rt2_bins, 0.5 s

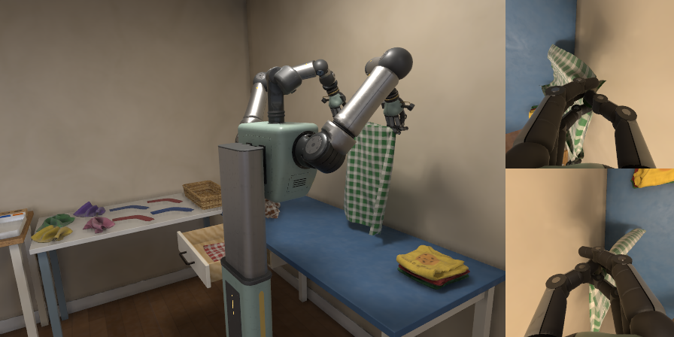R 628 -119 1404, 50 4 -87, -87 2 -50, 0, tips 0 4 139, 23 -6 141, 0 17 151, -23 -7 141. L 628 205 1439, 50 -3 -87, 87 1 50, 0, tips 0 1 141, 23 4 142, 0 -15 148, -23 0 144. Base. Camera -666 -1031 1559, 50 84 -21, 86 -52 -5

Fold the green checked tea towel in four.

0 128 128 128 128 128 128 255 128 128 128 128 128 128 128 128 128 128 128 128 128 128 128 128 128 128 255 128 128 128 128 128 128 128 128 128 128 128 128 128 128 128
